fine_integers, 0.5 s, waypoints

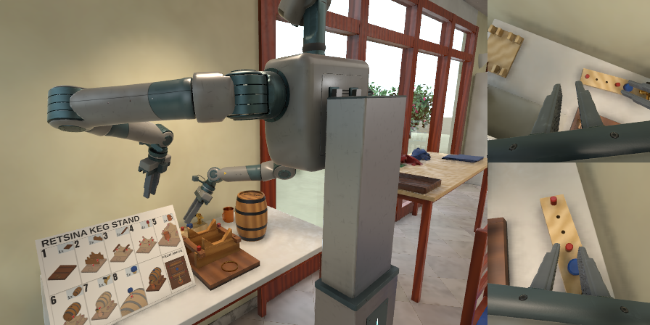R 692 127 87, 19 57 -80, 95 -31 0, 31. L 603 322 290, 39 11 -92, 48 -87 10, 25. Base. Camera -463 671 636, 77 -60 -21, -62 -78 -3
69181,12718,8739,-21632,-15655,-7237,3100,60344,32218,29015,-29626,-7911,-6456,2462,0,0,0

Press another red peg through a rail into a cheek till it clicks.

69974,14702,5515,-21605,-15755,-7142,3100,60347,32186,28994,-29623,-7910,-6455,2462,-2,13,3
